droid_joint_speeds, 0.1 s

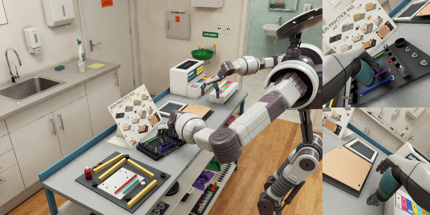R joints 67 64 -63 123 -138 71 -121, 632 -272 131, 0 0 -100, 100 -1 0, 100, tips 22 -2 153, 30 119 155, 6 119 154. L joints 60 68 -63 110 47 -48 36, 664 347 46, 3 1 -100, -97 23 -2, 10, tips 21 -42 153, 33 -72 155, 9 -73 154. Torso joints 531. Base. Camera -118 1633 1023, 48 -76 -44, -85 -52 -3

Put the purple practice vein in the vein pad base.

[0.00, 0.00, 0.00, 0.00, 0.00, 0.00, 0.00, 0.16, 0.000, 0.000, 0.000, 0.000, 0.000, 0.000, 0.000, 0.000, 0.000, 0.00, 0.00, 0.00, 0.00, 0.00, 0.00, 0.00, 0.88, 0.000, 0.000, 0.000, 0.000, 0.000, 0.000, 0.000, 0.000, 0.000, 0.000, 0.000, 0.000, 0.00]
